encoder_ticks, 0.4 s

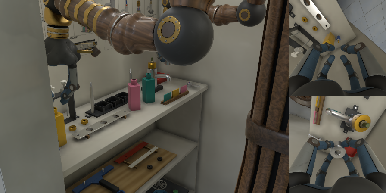R joints 50 10 -45 92 8 -100 19, 589 -334 1003, 0 0 -100, 92 -38 0, 42, tips 0 -30 177, 31 0 178, 0 31 178, -31 0 178. L joints -57 -22 60 115 13 -99 14, 467 403 1046, 8 10 -99, -97 -20 -10, 35, tips 0 27 179, 27 0 179, 0 -27 179, -27 0 179. Torso joints 715. Base. Camera -252 820 1354, 61 -70 -37, -75 -66 -1
2612,2166,1531,3100,2135,915,2265,42,0,-30,177,31,0,178,0,31,178,-31,0,178,1397,1798,2734,3361,2198,926,2208,35,0,27,179,27,0,179,0,-27,179,-27,0,179,715,0,0,2048

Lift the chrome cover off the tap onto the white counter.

2640,2154,1586,2981,2118,1036,2329,27,0,-2,159,-14,0,148,0,-13,147,13,0,148,1397,1798,2734,3360,2198,926,2208,35,0,27,180,27,0,179,0,-28,179,-28,0,179,715,0,0,2048
